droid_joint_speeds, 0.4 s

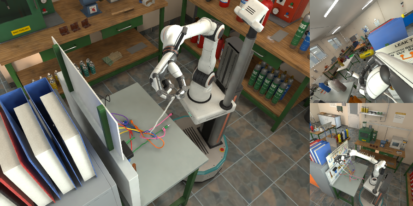R joints -27 -4 77 29 55 18, 508 440 719, -13 92 -37, 99 14 0, 0, tips 24 58 155, 26 77 156, 10 64 89, -15 61 80, -31 60 72. Torso joints 540. Base. Camera 831 953 1409, -26 -58 -77, -92 39 1

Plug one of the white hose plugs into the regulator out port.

[-0.20, 0.06, -0.13, -0.06, -0.19, 0.32, 1.00, 0.000, 0.000, 0.000, 0.000, 0.000, 0.000, 0.000, 0.000, 0.000, 0.000, 0.000, 0.000, 0.000, 0.000, 0.000, 0.000, 0.000, 0.000, 0.000]
